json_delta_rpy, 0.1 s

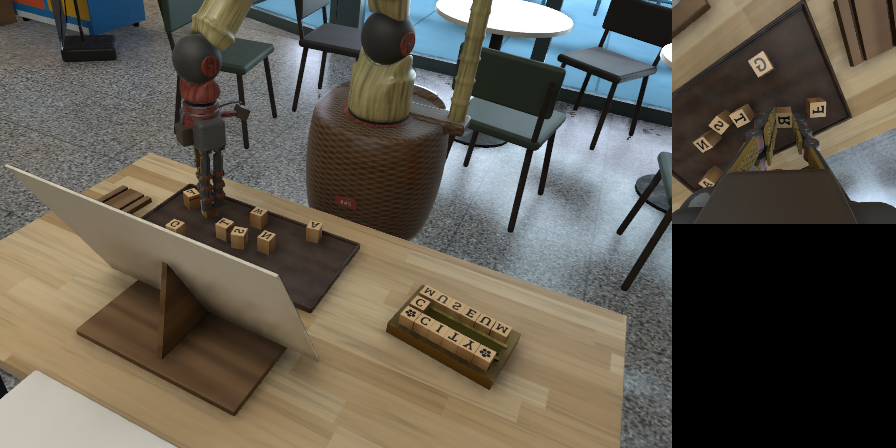R 532 -171 61, 0 0 -100, -48 -88 0, 25. Base. Camera 1265 405 668, -75 -30 -59, -42 90 7

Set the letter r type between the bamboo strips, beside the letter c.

{"arm": {"position": {"x": -0.4, "y": 1.0, "z": 13.2}, "rotation": {"roll": 0.0, "pitch": 0.0, "yaw": -0.2}, "grip": 0.00}}
